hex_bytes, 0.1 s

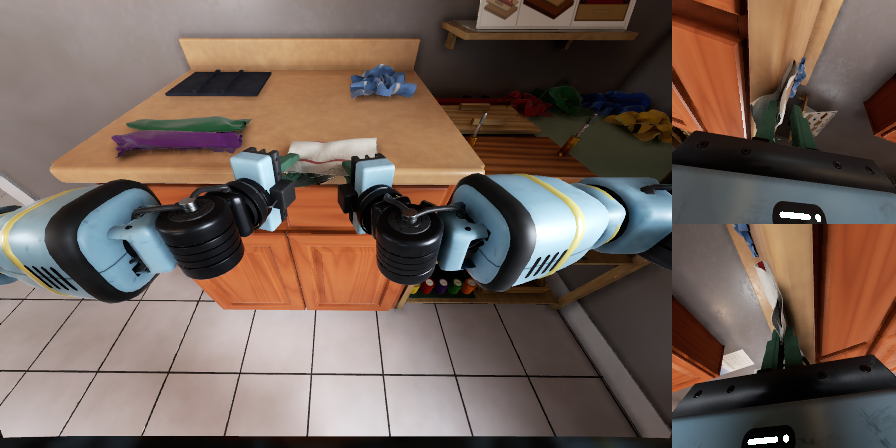R 24 244 350, -27 18 95, 0 98 -18, 4. L -78 236 346, 32 20 93, 1 -98 20, 20. Base. Head 0 49. Camera 1156, 0 75 66, 100 0 0

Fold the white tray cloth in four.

800800800800800800F1B8007F77D87E8801809D7E800800800800800
